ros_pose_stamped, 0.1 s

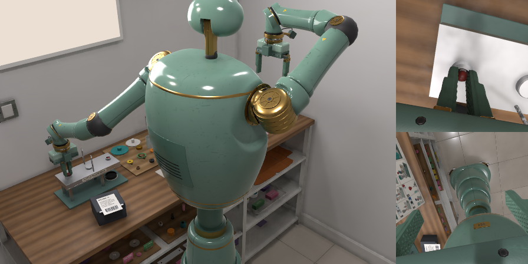R 347 26 581, 0 0 -100, 0 -100 0, 110. L -258 629 133, 0 0 -100, 100 0 0, 12. Base. Camera -783 -835 1113, 58 66 -48, 74 -67 -3
right_pose: {position: {x: 0.3468, y: 0.0257, z: 0.5808}, orientation: {x: -1.000, y: 0.000, z: 0.001, w: 0.000}}
right_gripper: {position: 0.1100}
left_pose: {position: {x: -0.2585, y: 0.6290, z: 0.1330}, orientation: {x: -0.707, y: -0.707, z: 0.000, w: 0.000}}
left_gripper: {position: 0.0124}
base: {forward: 0.0000, left: 0.0000, turn_left: 0.000}

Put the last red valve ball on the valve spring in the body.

right_pose: {position: {x: 0.3470, y: 0.0258, z: 0.5808}, orientation: {x: -1.000, y: 0.000, z: 0.001, w: 0.000}}
left_pose: {position: {x: -0.2584, y: 0.6291, z: 0.1327}, orientation: {x: -0.707, y: -0.708, z: -0.001, w: 0.000}}
left_gripper: {position: 0.0434}
